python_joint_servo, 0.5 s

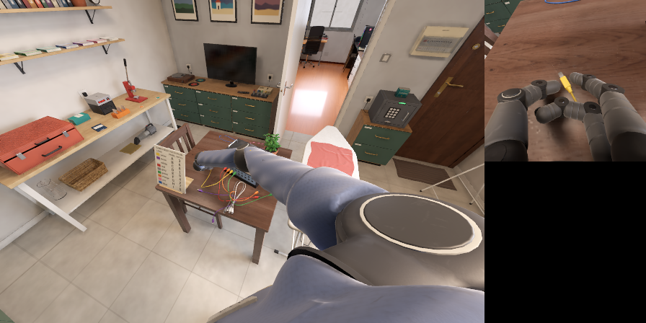R joints 62 16 -100 34 -29 -43 -114, 1100 -367 767, 57 -49 -66, -77 -59 -22, 0, tips 0 -20 169, 15 17 178, -15 -25 119. Torso joints 912. Base. Camera 129 -51 1732, 61 -39 -69, -54 -84 0
arm.servo_j([1.082, 0.274, -1.737, 0.598, -0.498, -0.747, -1.985])
arm.gripper.move(0.000)
arm.move_thumb(0.000, -0.020, 0.169)
arm.move_index(0.015, 0.017, 0.178)
arm.move_middle(-0.015, -0.025, 0.119)
torso.move(0.912)
base.move(0.000, 0.000, 0.000)

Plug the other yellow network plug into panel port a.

arm.servo_j([1.082, 0.266, -1.738, 0.579, -0.493, -0.737, -1.991])
